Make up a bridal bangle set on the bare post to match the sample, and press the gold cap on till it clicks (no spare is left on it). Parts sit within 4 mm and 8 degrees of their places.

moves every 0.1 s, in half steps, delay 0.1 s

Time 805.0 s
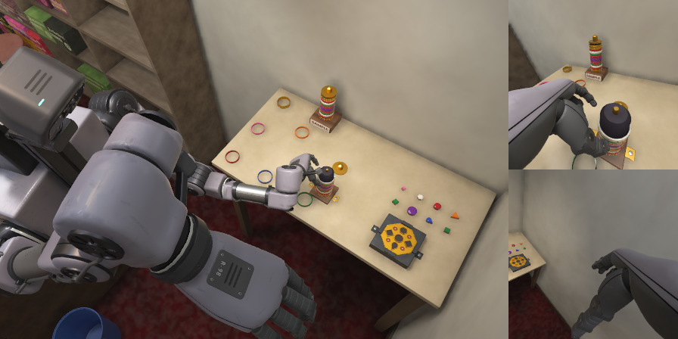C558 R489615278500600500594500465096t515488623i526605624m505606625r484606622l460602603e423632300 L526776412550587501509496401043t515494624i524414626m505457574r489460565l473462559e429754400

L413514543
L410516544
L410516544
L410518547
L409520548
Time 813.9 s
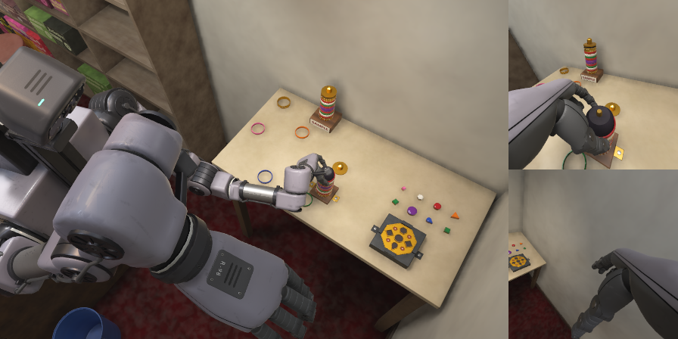C558 R489615278500600500594500465096t515488623i526605624m505606625r484606622l460602603e423632300 L534773409550587501510496401041t516493625i524419626m505455562r488457556l472460551e435750397

Lt499501500m500501508r500502508l501502506
L497498500t499499500m500501507l500501505
L485494503t500498500m500500505r500500504l500500504
L469492508500498500500r500500503
L453490521500496500500m500500502
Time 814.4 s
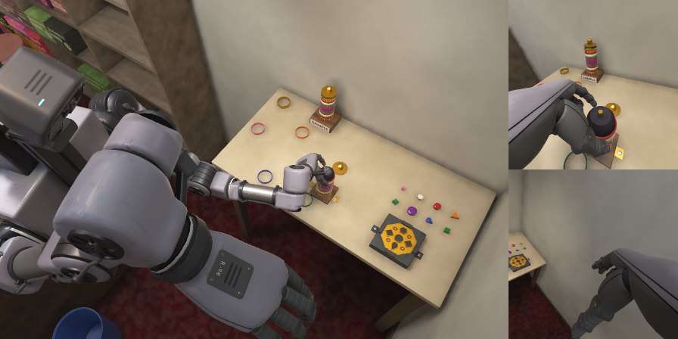C558 R489615278500600500594500465096t515488623i526605624m505606625r484606622l460602603e423632300 L533772409550587501509496401044t515495625i524414626m505457572r489460564l473462558e434751398

L443492538500494500500
L439496561500492500500
L443502578502490501500
L453506589502490501500
L460510592500490500500
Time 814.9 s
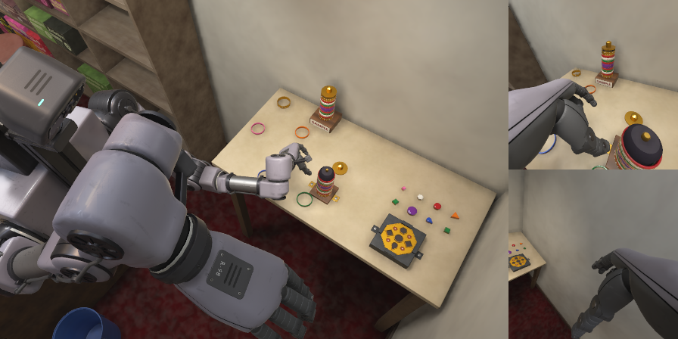C558 R489615278500600500594500465096t515488623i526605624m505606625r484606622l460602603e423632300 L518771422550587504516496401044t515494625i524414626m505457574r489460566l473462559e424757408

L466514598500490500500
L471518599499488502500
L475520600499488502500
L479518598502490501500
L482520598502490501500
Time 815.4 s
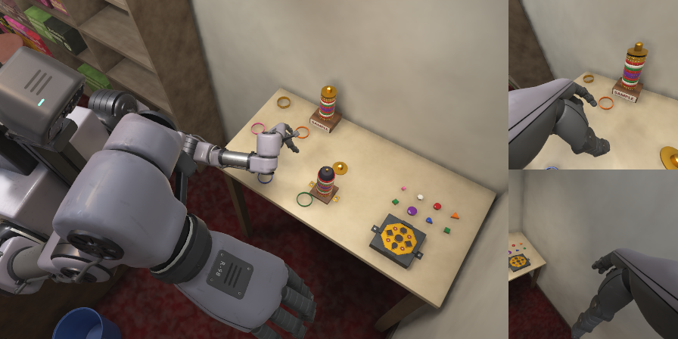C558 R489615278500600500594500465096t515488623i526605624m505606625r484606622l460602603e423632300 L510775448549587508525495403044t515494625i524414626m505457574r489460566l473462559e416757435

L483522599500490500500
L485524603500490500500
L486524602500490500500
L489524599500490500500
L489526599500490500500
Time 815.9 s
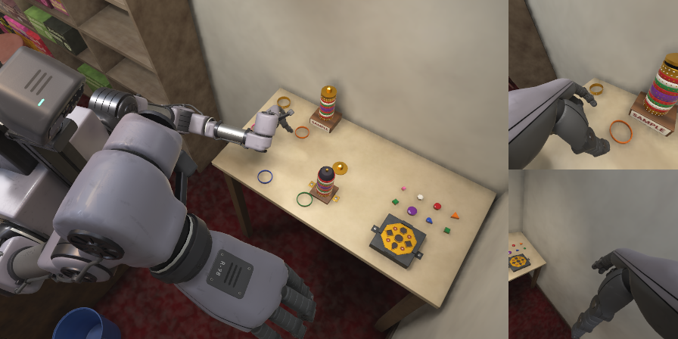C558 R489615278500600500594500465096t515488623i526605624m505606625r484606622l460602603e423632300 L506781475548587513534496406044t515494625i524414626m505457574r489460566l473462559e411747460

L490526597500490500500
L491528600502488501500
L493528597502490501500
L494532595500490500500
L496530584500492500500
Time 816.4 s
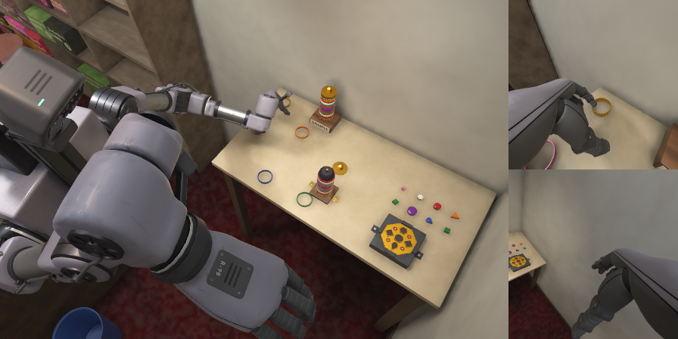C558 R489615278500600500594500465096t515488623i526605624m505606625r484606622l460602603e423632300 L503789502546587518543496410044t515494625i524414626m505457574r489460566l473462559e411736473

L498528570500494500500
L499520541500496500500
L499514520
hold
hold
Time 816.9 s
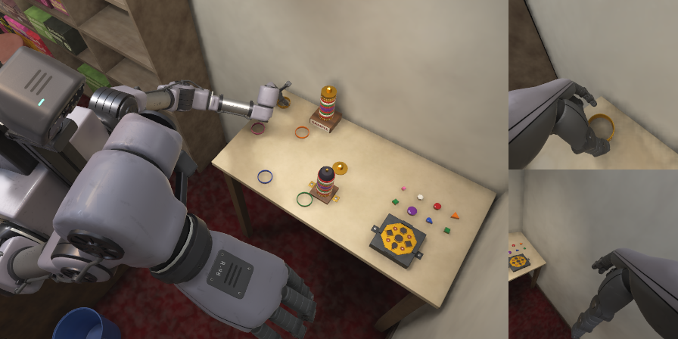C558 R489615278500600500594500465096t515488623i526605624m505606625r484606622l460602603e423632300 L503795518545587520547496412044t515494625i524414626m505457574r489460566l473462559e414735473

L501500498
hold
L500504500
L500516500
L500528500
L501532498
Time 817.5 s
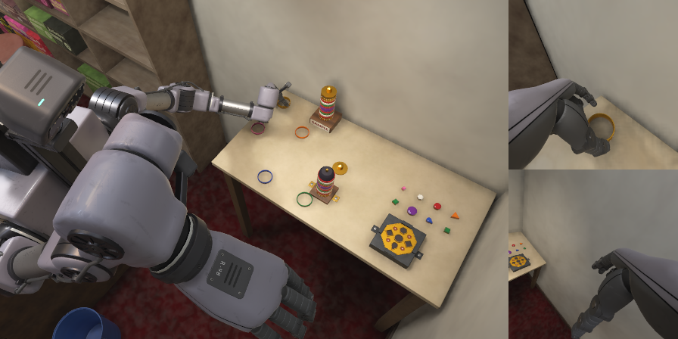C558 R489615278500600500594500465096t515488623i526605624m505606625r484606622l460602603e423632300 L503797518545587520547496412044t515494625i524414626m505457574r489460566l473462559e414736472

L500528500
L500518500
L500510500
hold
Lt499499500
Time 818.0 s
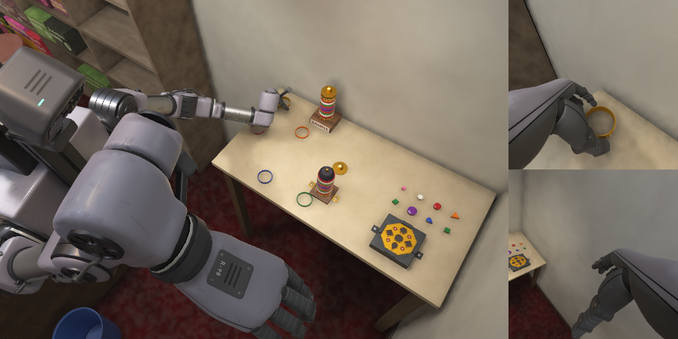C558 R489615278500600500594500465096t515488623i526605624m505606625r484606622l460602603e423632300 L503802518545587520547496412044t516494625i524414626m505457574r489460566l473462559e416739468

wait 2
Li500502500
Lt499496500i499505500
Lt499492500i499509500
Lt499490500i499505500
Li500504500
Lt500501500
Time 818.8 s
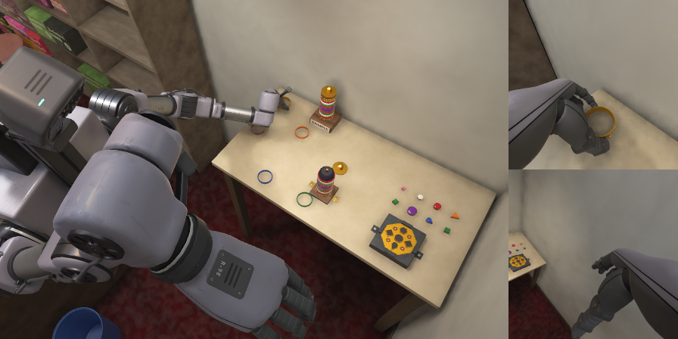C558 R489615278500600500594500465096t515488623i526605624m505606625r484606622l460602603e423632300 L503802518546587519547495412039t516492625i523420626m505457574r489460566l473462559e416739468

Lt500497500i500507499m500500499r500500499l500500499
Lt500493499i499511498m500500497r500500497l500500497
L498500499t499489499i499511498
L500490494t499486499i499510498m500500497r500500497
L503476484502504501500t500486499i499511498m500500497r500500497l500500498
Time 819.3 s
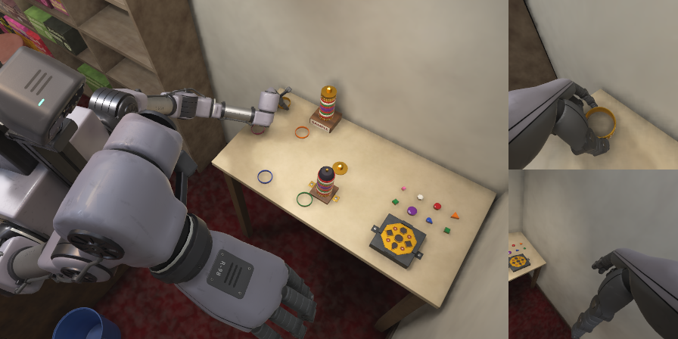C558 R489615278500600500594500465096t515488623i526605624m505606625r484606622l460602603e423632300 L503802518545587520547495412037t515492624i523423625m505457571r489460563l473462557e416739468

L510462467503512500500m500500497l500500498
L516454448500520500500t503487500m500500497r500500497l500500498
L520452433500528500500t503488500m500500497r500499497l500499498
L524452423500534500500
L525456422500536500500m500500497r500499497l500499498
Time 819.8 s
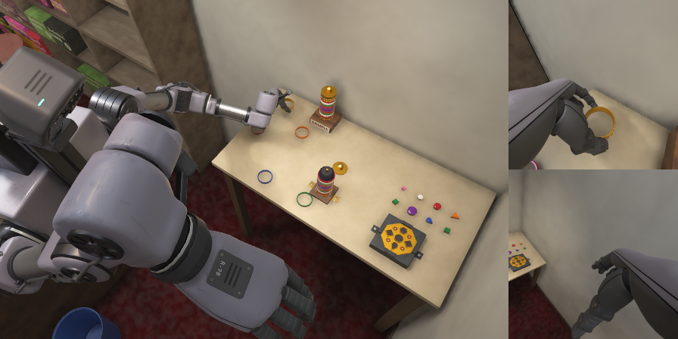C558 R489615278500600500594500465096t515488623i526605624m505606625r484606622l460602603e423632300 L507791505548587513532497405037t514491624i523423625m505457567r488459559l473461554e411736473

L525456419497536500500
L525458419497536500500
L528460418500536500500m500499498r500499499l500499498
L526464417500534500500
L529464414498536499500
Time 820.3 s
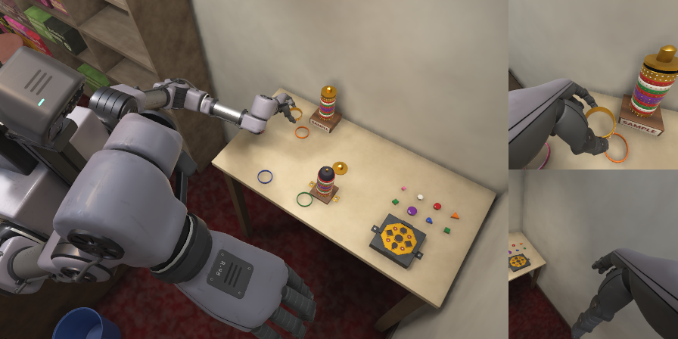C558 R489615278500600500594500465096t515488623i526605624m505606625r484606622l460602603e423632300 L513780482549587496499497400037t515491624i523423625m505456563r488458556l472460551e409734476

L529464417498536499500
L529464414500536500500
L529466414500536500500
L530468413497536500500
L529468414497534500500
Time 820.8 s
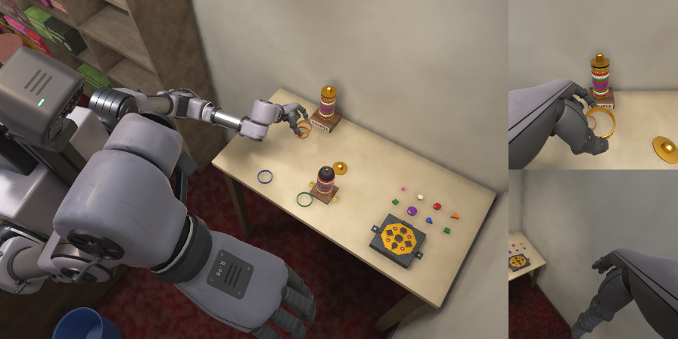C558 R489615278500600500594500465096t515488623i526605624m505606625r484606622l460602603e423632300 L521771458545587480467496406037t515491624i523423625m505456563r488458556l472460551e412740469

L529470414500534500500
L532470411500536500500
L530474413500536500500
L530474413498536499500
L532478411498534499500t503487499m500499500
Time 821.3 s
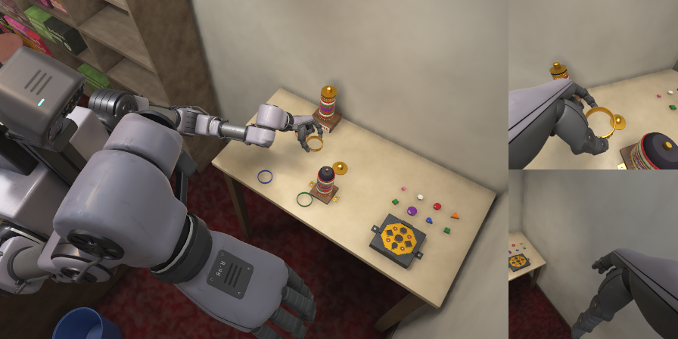C558 R489615278500600500594500465096t515488623i526605624m505606625r484606622l460602603e423632300 L528763434536587467438496422037t515491624i523423625m505456563r488458556l472460551e420748454

L533480410500534500500
L529488417500532500500
L523496433500524500500
L512506458500514500500
L507510480
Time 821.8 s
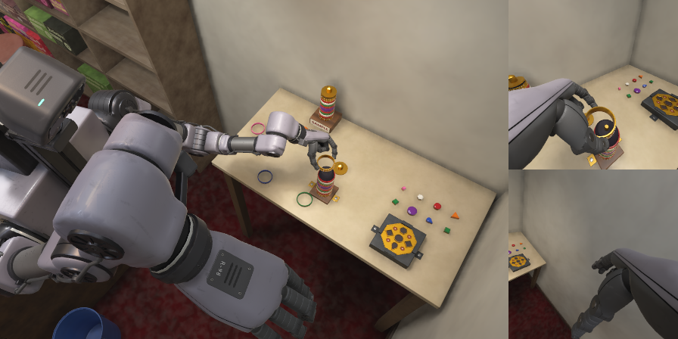C558 R489615278500600500594500465096t515488623i526605624m505606625r484606622l460602603e423632300 L535760413526587458419496441038t516491624i523423625m505455563r488458556l472460551e429752435

L502510494
hold
hold
hold
L501506498
L501516496
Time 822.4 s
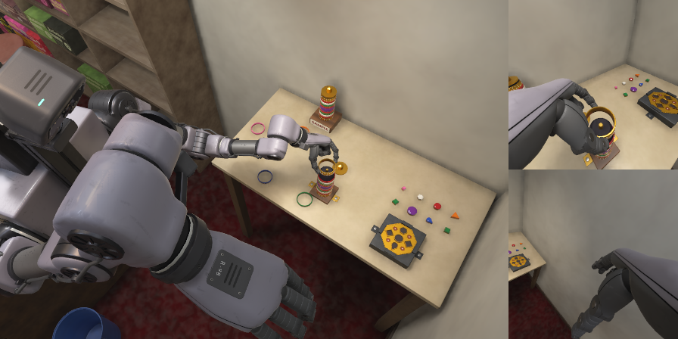C558 R489615278500600500594500465096t515488623i526605624m505606625r484606622l460602603e423632300 L536761411526587458419496442038t516491624i523423625m505455563r488458556l472460551e429752433

L500526497
L500530500
L500530500
L500526500
L500518500
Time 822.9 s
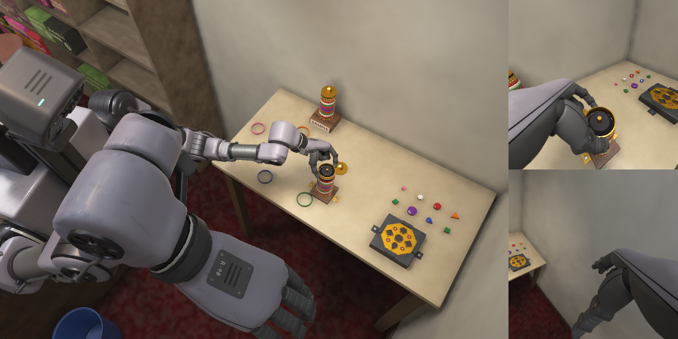C558 R489615278500600500594500465096t515488623i526605624m505606625r484606622l460602603e423632300 L536769411525587458419496442038t516491624i523423625m505455563r488458556l472460551e427754431

L500512500
hold
hold
hold
Lt500494500i499506500
Lt499500500i500501500
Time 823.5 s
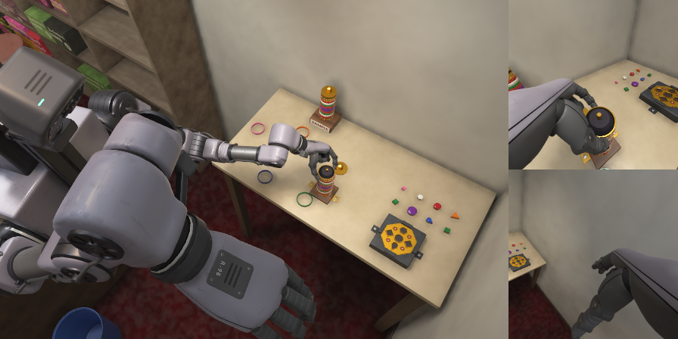C558 R489615278500600500594500465096t515488623i526605624m505606625r484606622l460602603e423632300 L536771411526587458419496442038t516491624i523423625m505455563r488458556l472460551e426754431

Lt500501500i500499500
hold
Lt501501500i500499500
Li500499500
Lt500505500i500496500
Lt500504500
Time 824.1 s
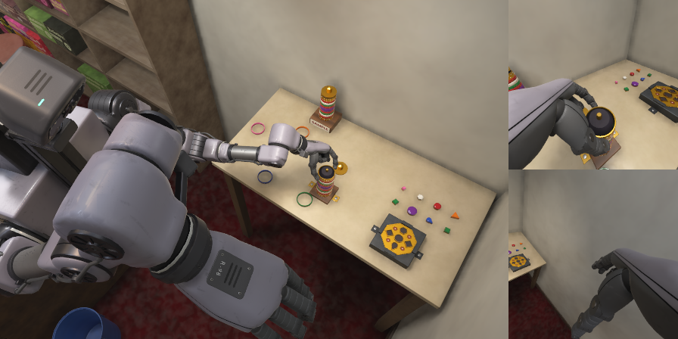C558 R489615278500600500594500465096t515488623i526605624m505606625r484606622l460602603e423632300 L536771411526587458419496442041t516494624i523420626m505455563r488458556l472460551e426754431

Lt500502500i501495500m500501503r500501502l500501502
Lt499499500m500501506r500501505l501502505
L496498507t499497500r500503506l501503506
L490494521i500499500m500500506r500502506l500502505
L490494533502504501500t500498500i500499500m500500505r500501505l500500504
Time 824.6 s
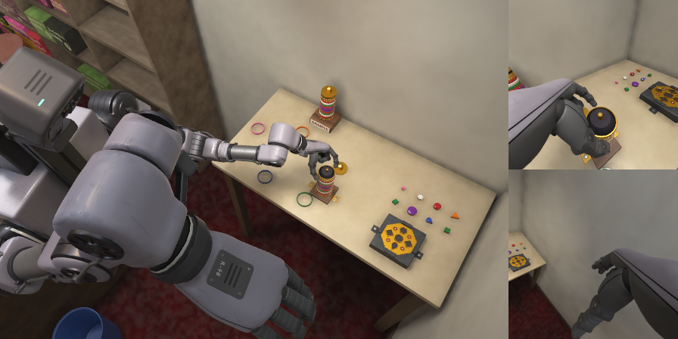C558 R489615278500600500594500465096t515488623i526605624m505606625r484606622l460602603e423632300 L535770412526587458419496442045t515495624i524415626m505456568r489460561l473463556e426754432

L495494540503510503500m500501505
L503502542507516504500r500500502
L513512546512520505500m500500502r500500501l500500501
L525524545513524506500
L537532543513526506500
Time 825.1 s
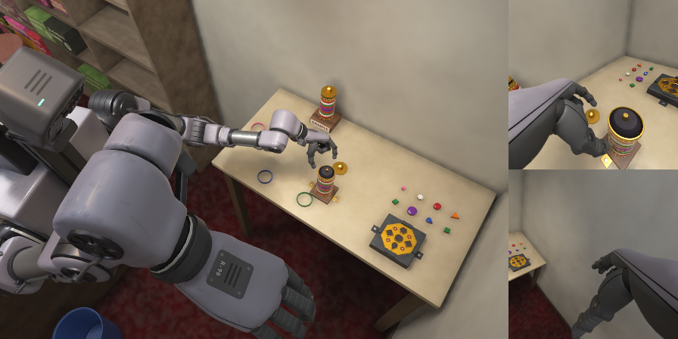C558 R489615278500600500594500465096t515488623i526605624m505606625r484606622l460602603e423632300 L536772423517590461412496453044t515494624i524414626m505457574r489460565l473462559e426750444

L544540535515528505500
L549544529517530504500
L547548522519530503500
L549550516517530502500
L545550512516526500500
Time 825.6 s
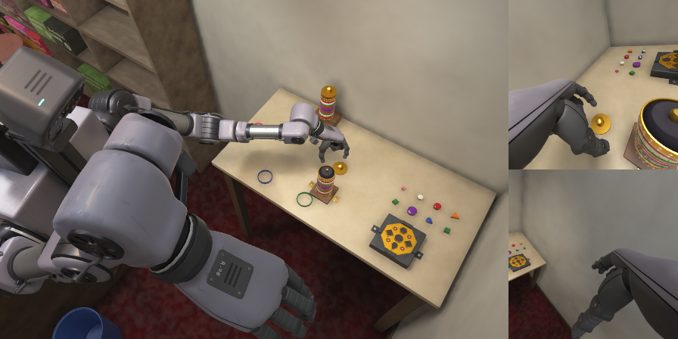C558 R489615278500600500594500465096t515488623i526605624m505606625r484606622l460602603e423632300 L547783432504596472403497478044t515494624i524414626m505456574r489460566l473462559e438744441

L540546508513520500500
L526536504510514501500
L513524500
L503512500
L500506500
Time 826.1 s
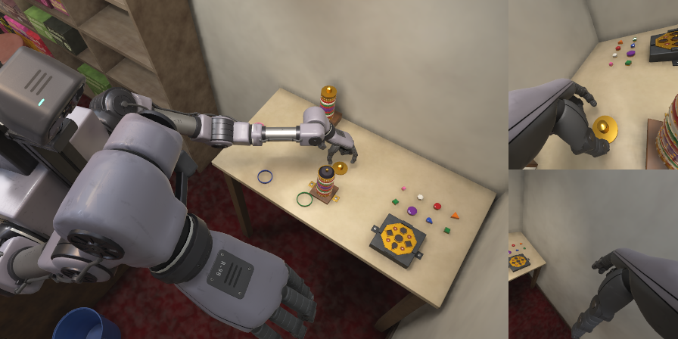C558 R489615278500600500594500465096t515488623i526605624m505606625r484606622l460602603e423632300 L555793434500598479400498491044t515494624i524414626m505456574r489460566l473462559e450737432

hold
hold
hold
L500514497t500498500i500504500
L501526496t500494500i499507500
L500528497t500491500i499510500
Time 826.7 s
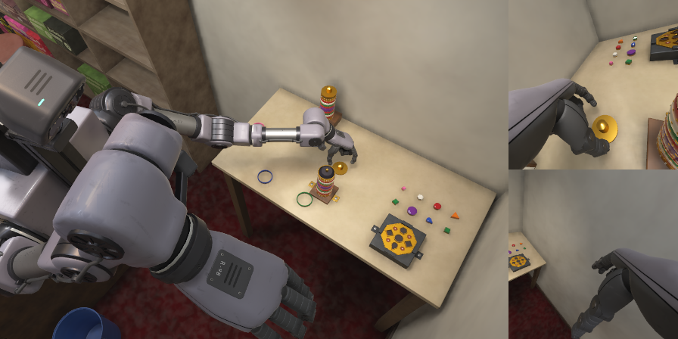C558 R489615278500600500594500465096t515488623i526605624m505606625r484606622l460602603e423632300 L555794434500598479400498491043t515493624i524414626m505456574r489460566l473462559e450737431

L500524500t500490500i499511500
L500518500t500491500i500505500
L500510500t500502500i500501500
L500504500t500499499i499505499m500500499
Lt500502500i500502500m500501500
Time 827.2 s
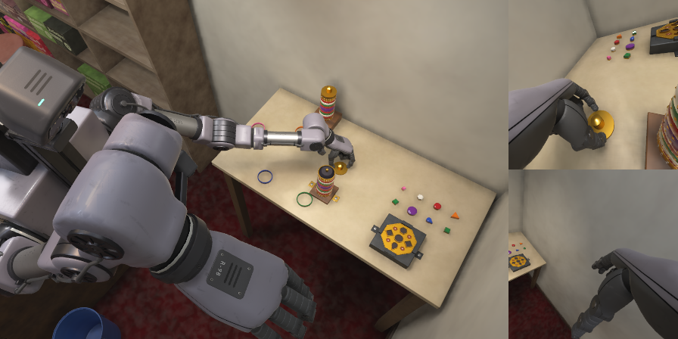C558 R489615278500600500594500465096t515488623i526605624m505606625r484606622l460602603e423632300 L555800433500598479400498491026t515482624i523426626m505456574r489460566l473462559e452736429

Lt500496500m500501500
Lt500499500i500500501m500500501
Lt500499500i500501500
Lt500497500i500504500m500499500
Lt500493500i499507500
Lt500490500i499510500
Lt500489500i499511500
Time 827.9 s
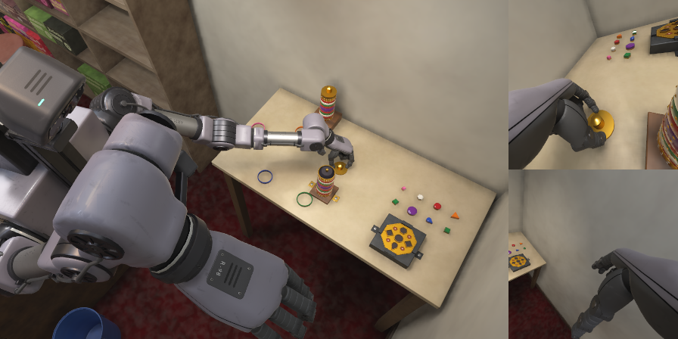C558 R489615278500600500594500465096t515488623i526605624m505606625r484606622l460602603e423632300 L555800433500598479400498491021t515480624i522432626m505456574r489460566l473462559e452736429

Lt500489500i499506500
Lt500490500i499506500
Lt501497499i500506498m500500499
Lt501494497i499513495m500500497r500499498l500500498
Lt502489496i499517493r500500497
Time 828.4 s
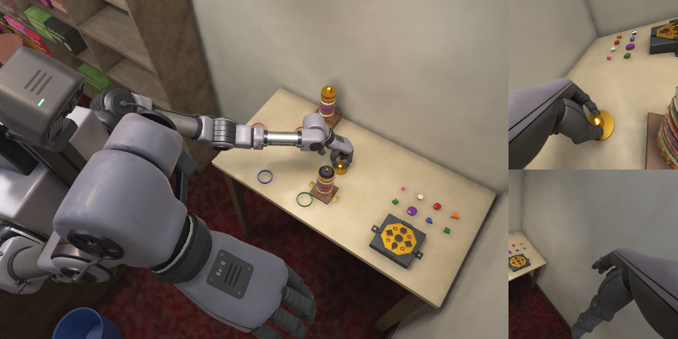C558 R489615278500600500594500465096t515488623i526605624m505606625r484606622l460602603e423632300 L555800433500598479400498491008t515470625i522439627m505456574r489460566l473462559e452736429

L500498500t502487496i499514494m500500497l500500497
L500482500t503484496i499514495m500500497r500500497
L498464499m500500497r500500497l500500498
L496446499500498500500m500500497l500500498
L494428495500496500500m500500497r500500497l500500498
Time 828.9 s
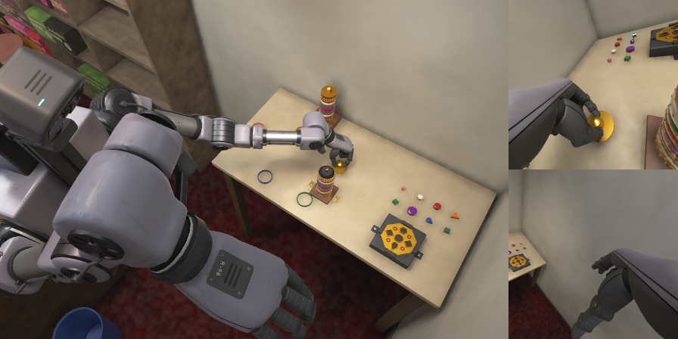C558 R489615278500600500594500465096t515488623i526605624m505606625r484606622l460602603e423632300 L555796433500598479400498491008t514472624i521441626m505456569r489460561l473462556e451737431

L488414490500494500500
L482410484500494500500i499515494m500500497r500499497l500499498
L477410480500492500500
L473410477499492502500m500500497r500499498l500499498
L467412471499494502500
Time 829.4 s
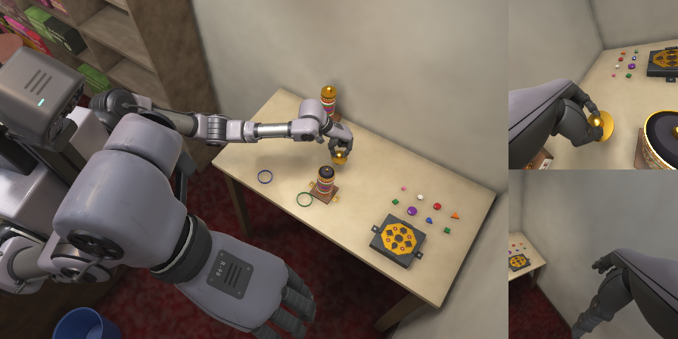C558 R489615278500600500594500465096t515488623i526605624m505606625r484606622l460602603e423632300 L551774430502598480401499485008t514471624i521441626m505456565r488459557l473462553e445740437

L462418467499494502500
L458428463500494500500m500499499r500498499l500499499
L457444461499494502500
L464472469500496503500
L476496476
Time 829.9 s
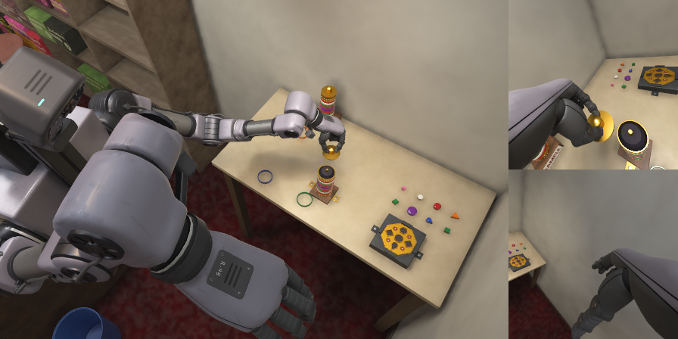C558 R489615278500600500594500465096t515488623i526605624m505606625r484606622l460602603e423632300 L540754421503598480402499479008t514471624i521441626m505455563r488457556l472460551e442742438

L488512487
L495514496
L500508500
hold
hold
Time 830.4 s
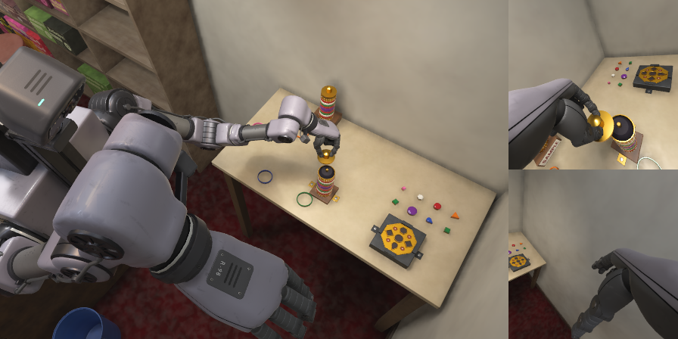C558 R489615278500600500594500465096t515488623i526605624m505606625r484606622l460602603e423632300 L537755418503598480402498478008t514471624i521441626m505455563r488457556l472460551e440745436

hold
L500502487
L501506472
L502510464
L502512464
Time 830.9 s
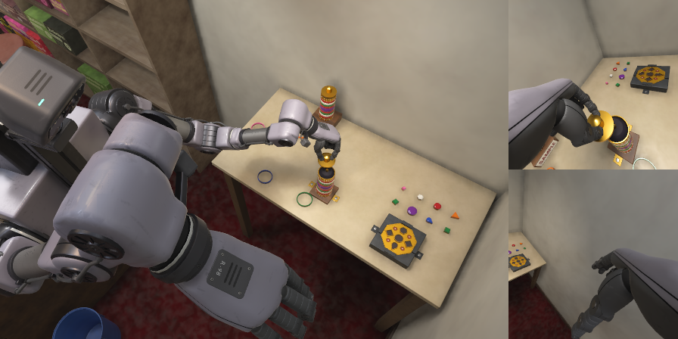C558 R489615278500600500594500465096t515488623i526605624m505606625r484606622l460602603e423632300 L537756414503598480402498478008t514471624i521441626m505455563r488457556l472460551e440745433

L501514474
L500516484
L501516493
L500512497
L500512500
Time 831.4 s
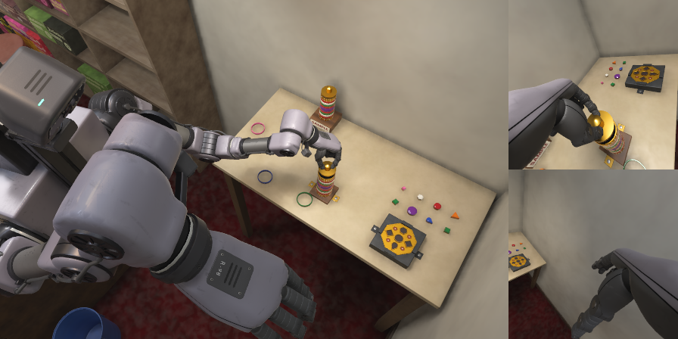C558 R489615278500600500594500465096t515488623i526605624m505606625r484606622l460602603e423632300 L537760409503598480402498478008t514471624i521441626m505455563r488457556l472460551e439748426

L500512500
L500510500
L500508500
hold
hold
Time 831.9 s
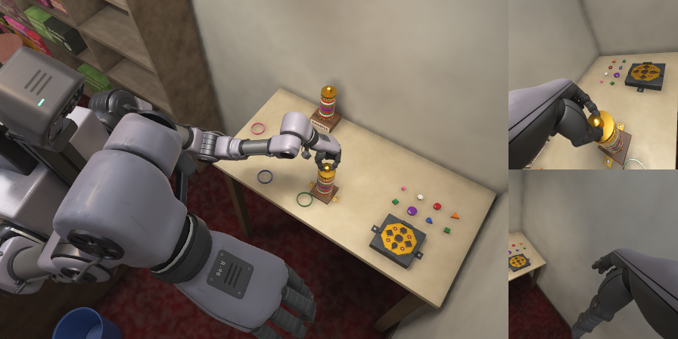C558 R489615278500600500594500465096t515488623i526605624m505606625r484606622l460602603e423632300 L537762409503598480402498478008t514471624i521442626m505455563r488457556l472460551e438748426

L500508500
L500516500
L498520499
L498524499
L496528499t504484496i499512496
L496530499t502484496i499513495
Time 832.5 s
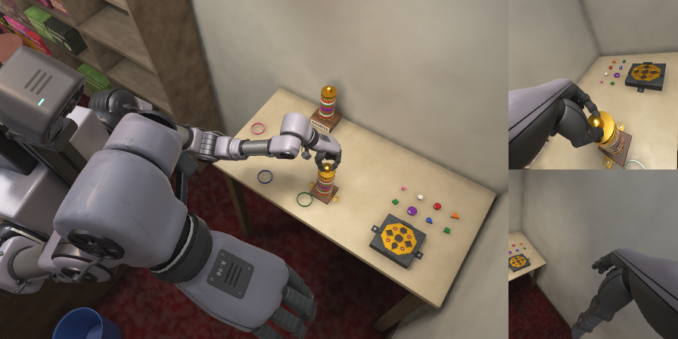C558 R489615278500600500594500465096t515488623i526605624m505606625r484606622l460602603e423632300 L538763409503598480402499478009t514473624i521443625m505455563r488457556l472460551e438749426

L496534499
hold
L494536498
L494534498
L491526498
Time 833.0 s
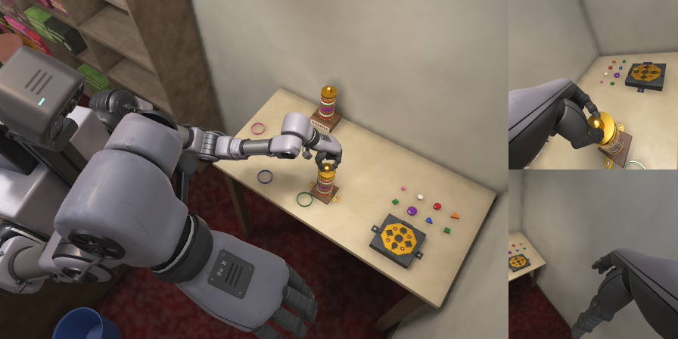C558 R490615278500600500594500465096t515488623i526605624m505606625r484606622l460602603e423632300 L538763409503598480402498478010t514475624i521445625m505455563r488457556l472460551e438748426

L491518498
L494510498
L496504499
hold
hold
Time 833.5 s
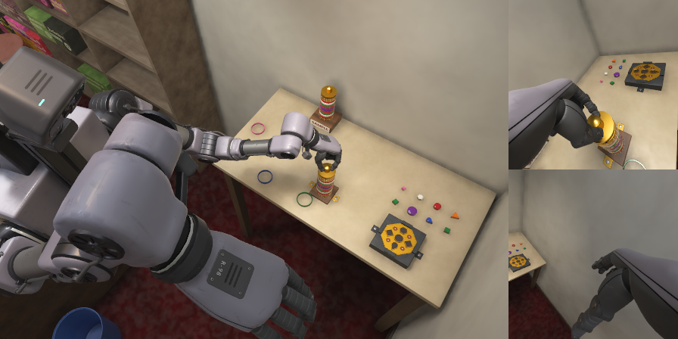C558 R489615278500600500594500465096t515488623i526605624m505606625r484606622l460602603e423632300 L537763409502598480402498478009t514473624i521443625m505455563r488457556l472460551e438748426

Lt502487497i499512496
L498504499t502489498i499509497
L498500499t502491498i499508497
L498498499t502493499i499506498m500500501r500501501
L498496499t502494499m500500502r500501502l500500501
L498492499t502495499i500505498m500501503r500501503l500500502
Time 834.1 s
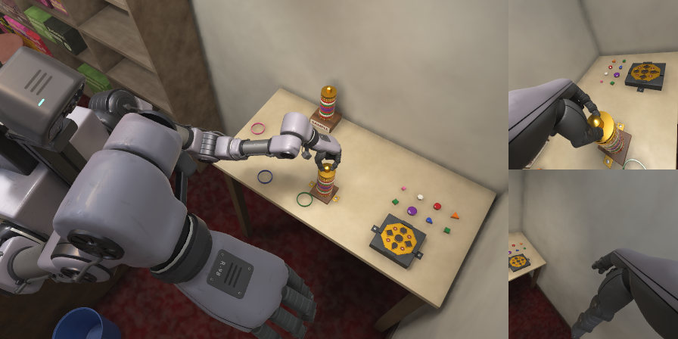C558 R489615278500600500594500465096t515488623i526605624m505606625r484606622l460602603e423632300 L537763409502598480402498478009t514473624i521442626m505455563r488457556l472460551e438748426

L500490500m500501503l500501502
L500490500t501496499m500501503r500501502l500501502
Lr500501502l500501502
Lt501497500i500505499m500500502r500501502
Lm500500502
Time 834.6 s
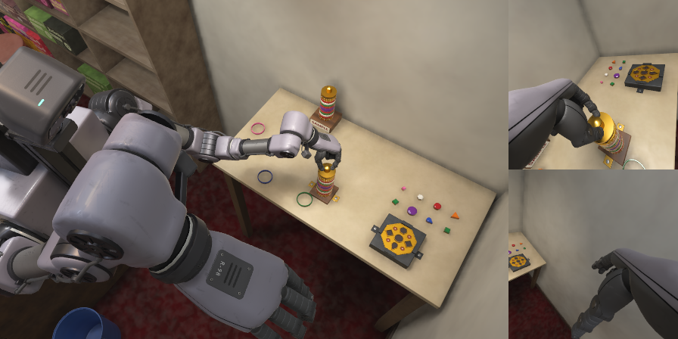C558 R489614278500600500594500465096t515488623i526605624m505606625r484606622l460602603e423632300 L537761409503598480402498478009t514473624i521441626m505456567r488459560l473461555e439748426

Lr500500502l500500501
Lt501497500i500503499r500500501
L500496500t500499500i500501500m500500499r500500499
L500492500t500500499i500499500r500500499l500500499
L500480500t500501500
L499468502t500501500i500499500
L495454503t500503500i500496500m500500502r500500501l500500501
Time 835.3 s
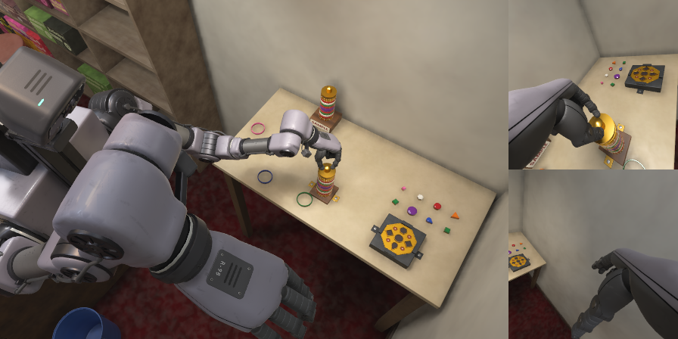C558 R489615278500600500594500465096t515488623i526605624m505606625r484606622l460602603e423632300 L537759409503598480402498478010t515473625i522440626m505456568r488459560l473461555e439747426

L488442508t500505500i501492500m500500504r500501503l500501503
L471438515t500508499i501489499m500500505r500501504l500501504
L454440523t500509500i501488500m500500504r500501504
L439454532t500510500i501488500l500500502
L435464536t500511500i501489500r500500502
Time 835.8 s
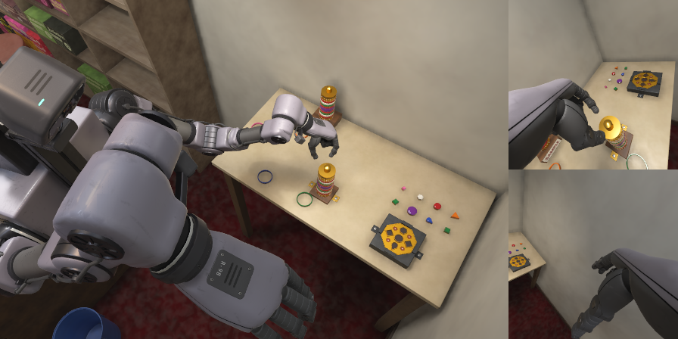C558 R489615278500600500594500465096t515488623i526605624m505606625r484606622l460602603e423632300 L531744412503598480402499478023t515481624i523430626m505456573r489460564l473462558e441745432

L444478528t500512500i501489500m500500501l500500501
L459488520t500512500i501489500
L479494509t500512500i501489500
Lt501511500i501490500
Lt501506500
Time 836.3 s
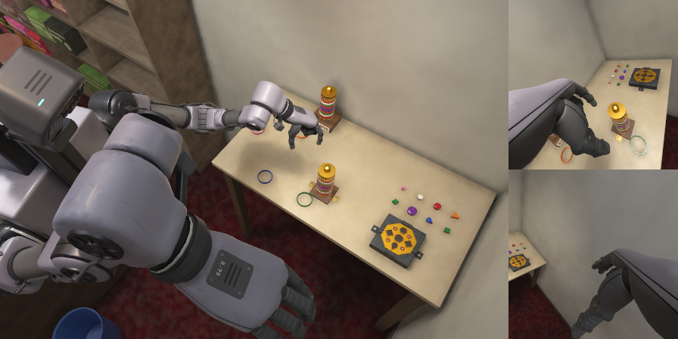C558 R489615278500600500594500465096t515488623i526605624m505606625r484606622l460602603e423632300 L519738419503598480402499478049t514498625i524412626m505456574r489460566l473462559e434741451

Lt500502500
Lt500498500
hold
hold
hold
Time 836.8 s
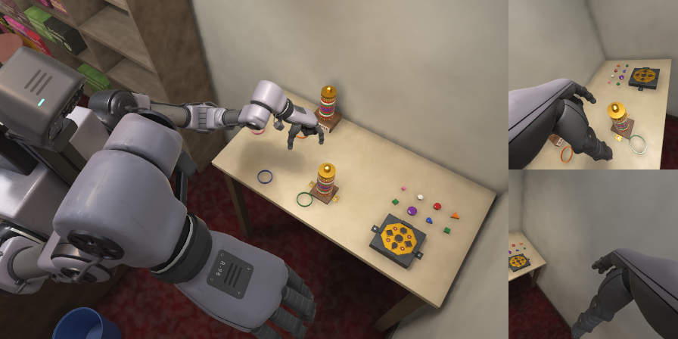C558 R489615278500600500594500465096t515488623i526605624m505606625r484606622l460602603e423632300 L519738418503598480402498478057t515503625i525406626m505456574r489460566l473462559e435741451

hold
hold
hold
hold
hold
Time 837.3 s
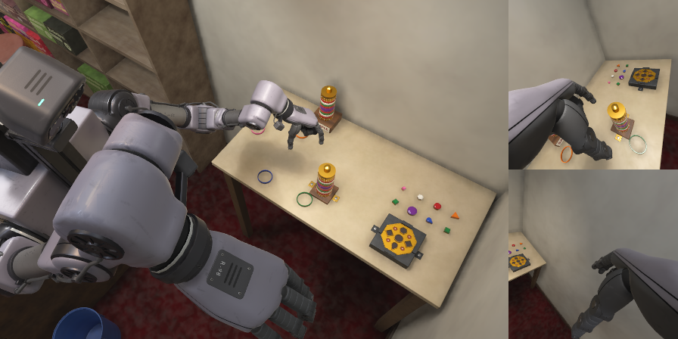C558 R489615278500600500594500465096t515488623i526605624m505606625r484606622l460602603e423632300 L519738418503598480402498478056t515502625i525406626m505456574r489460566l473462559e435741451

done
